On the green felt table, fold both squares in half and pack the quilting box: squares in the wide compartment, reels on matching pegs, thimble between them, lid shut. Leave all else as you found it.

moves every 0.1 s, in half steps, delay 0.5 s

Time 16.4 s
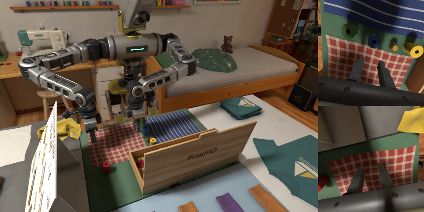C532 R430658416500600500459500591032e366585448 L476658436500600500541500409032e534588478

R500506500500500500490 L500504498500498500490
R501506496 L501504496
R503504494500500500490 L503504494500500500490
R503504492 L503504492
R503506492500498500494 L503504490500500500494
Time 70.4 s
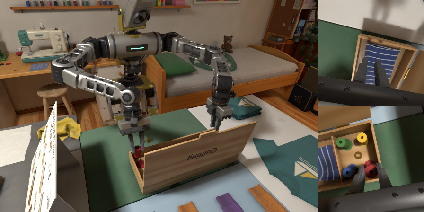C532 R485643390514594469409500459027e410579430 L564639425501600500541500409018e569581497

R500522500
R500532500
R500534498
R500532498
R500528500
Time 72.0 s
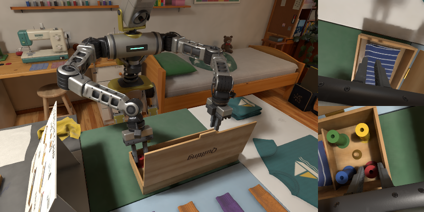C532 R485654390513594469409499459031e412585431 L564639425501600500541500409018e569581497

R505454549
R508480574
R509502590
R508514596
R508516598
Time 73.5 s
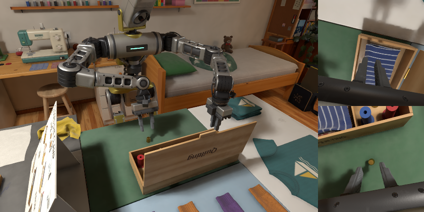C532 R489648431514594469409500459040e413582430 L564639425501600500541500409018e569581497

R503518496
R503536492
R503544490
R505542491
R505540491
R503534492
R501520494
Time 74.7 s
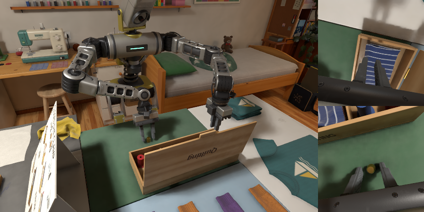C532 R491662428514594469409500459040e416589431 L564639425501600500541500409018e569581497

hold
hold
R500500500498500500493
hold
hold
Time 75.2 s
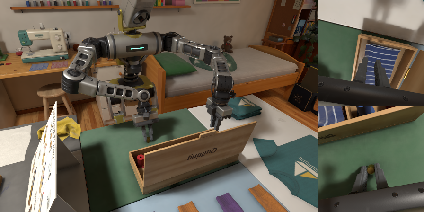C532 R491662428515594469409501459018e415589431 L564639425500600500541500409018e569581497

R500464500
R500430498
R503420482
R506434460
R510460431
R513484409
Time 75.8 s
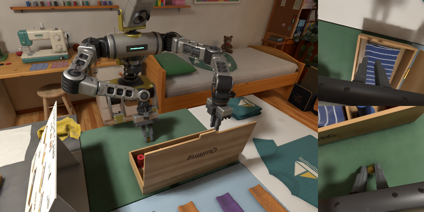C532 R491659428515594468409500459018e415587431 L564639425500600500541500409018e569581497

R516496399
R516500399500500500500
R516502403
R513504409
R511510425
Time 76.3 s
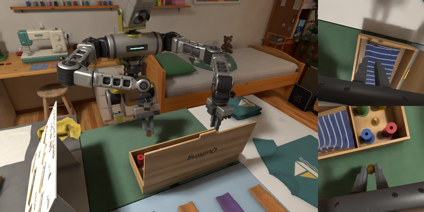C532 R493645414514594469409500459018e414580430 L564639425501600500541500409018e569581497

R511522441
R505538464
R502546486
R500530498
R500510500
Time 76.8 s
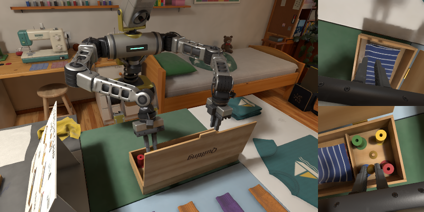C532 R497645388514594469409501459018e422582431 L564639425501600500541500409018e569581497

hold
hold
R500512500
R500522502
R502528502
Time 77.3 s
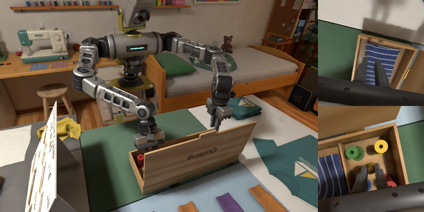C532 R497653384514594469409500459018e426587432 L564639425501600500541500409018e569581497

R500528500
R500518500
hold
R500500500
hold
R500500500500500500510
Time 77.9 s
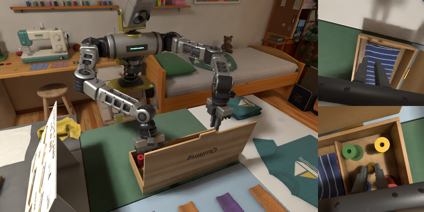C532 R497659384514594469409500459018e427590432 L564639425501600500541500409018e569581497

R500500500500500500509
hold
hold
R500494500
R500468500
R498440500 L497496495498500500539
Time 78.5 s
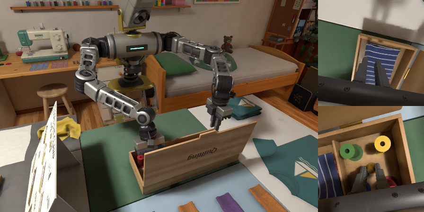C532 R497660384514594469409500459027e427590432 L564639425501600500541500409018e569581497

R494426501 L484480469487500494500
R487430508 L470460441471500488500
R458450522 L462450428466500485500
R432470537 L462450428466500485500
R417482543 L460450428464500483500
R415488546 L462450428464500483500
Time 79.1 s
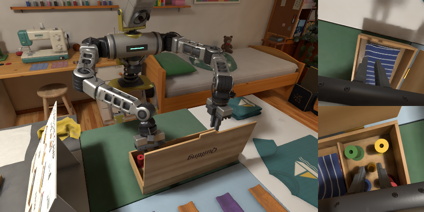C532 R497651384514594468409500459027e424584431 L564638424501600498541498409044e568580497

R414492548 L462448428466500485500
R414492548 L462448430466500485500
R415492546 L462448430464500485500
R415492546 L462448430464500485500
R415492546 L462446430466500485500
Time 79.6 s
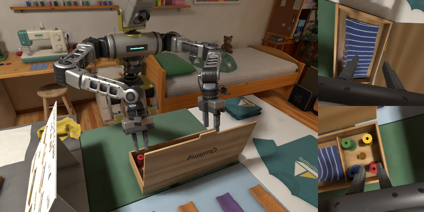C532 R482640392515594468409500459027e403578431 L553625405516593467538463415057e563575492

R421492543 L465448436468500485500
R452496527 L479468461479500491500
L494492487
hold
hold
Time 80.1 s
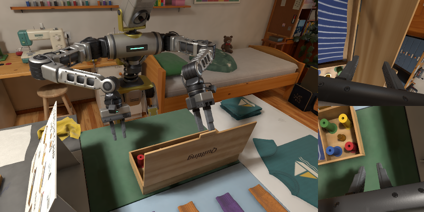C532 R458637405515594468409500459027e378577439 L543611385528574439530433432057e552571485

hold
hold
Re502506500 L508516485500502500500
L511528477
L497522504
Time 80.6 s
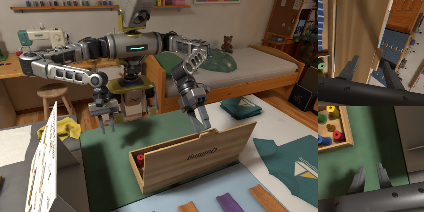C532 R450636410515594468409500459027e372577443 L539605378532564430527424441057e549570483

L480502538498500500486
L473502561
L470516568502500500491
L470522568
L470528570502500500492
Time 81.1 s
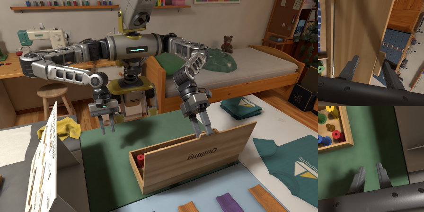C532 R450637410515594469409500459027e372578443 L540609376531565430526424441057e548573483

L470534570
L472540567
L473546561
L474554557
L476560551
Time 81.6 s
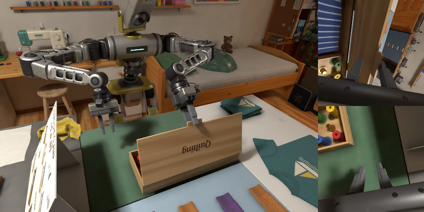C532 R450637410514594469409500459027e372578443 L532612394531564429526423442029e559572489

L479566548502500500497
L482570540504500501500
L485572532504500501500
L488566525504500503500
L492558517504500503500e492524497
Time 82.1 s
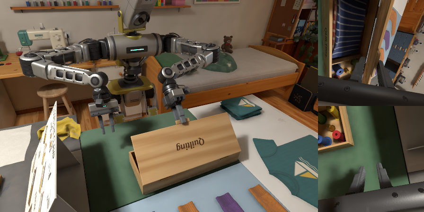C532 R450637410514594469409500459027e372578443 L524625411531564430526423441029e564578492

L494548511504500501500
L497538508504500501500
L499532504
L500524502
L500514502
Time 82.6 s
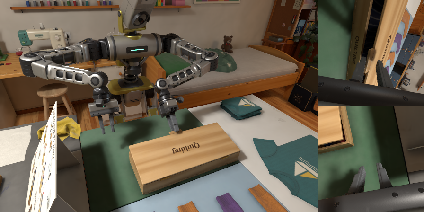C532 R450636410514594469409500459027e372577443 L521644419530567432527425439026e563587492

hold
L500506502
hold
L499502504502500500507
R500500500 L496486514
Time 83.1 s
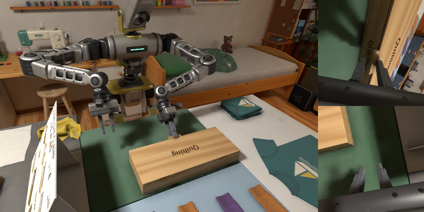C532 R450636410514594469409500459027e372577443 L520650420530567432527426439027e562590492

L492466525
L496452540504500503500
L504454557508500503500
L514454571510500503500
L517456579511500506500
L520456584511500506500
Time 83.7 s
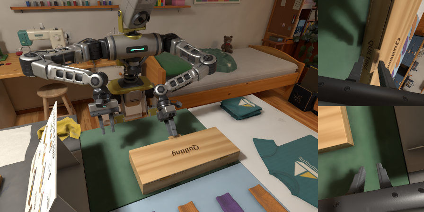C532 R450637410514594469409500459027e372577443 L519646424530568433527427438034e563589493

L519460578510500503500
L511476548508500501500
L504492515
hold
hold
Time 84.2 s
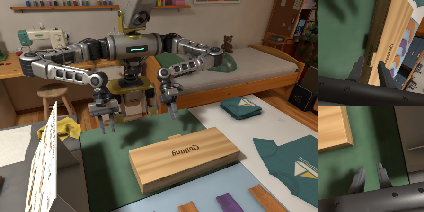C532 R450637410515594469409500459027e372577443 L522634442527574439530433432034e574581503

hold
L500500500
hold
hold
hold
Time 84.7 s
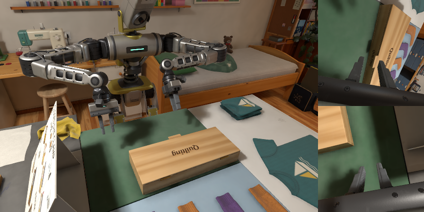C532 R450637410514594469409500459027e372577443 L524631449526576441530436430034e576579506

hold
hold
hold
hold
hold
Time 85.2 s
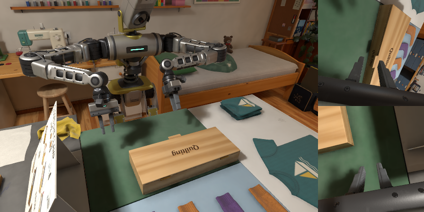C532 R450637410514594469409500459027e372577443 L524631449526576441530436430034e576579506

hold
hold
hold
hold
hold
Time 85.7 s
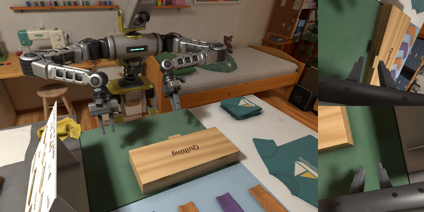C532 R450637410514594469409500459027e372577443 L524631449526576441530436430034e576579506

done
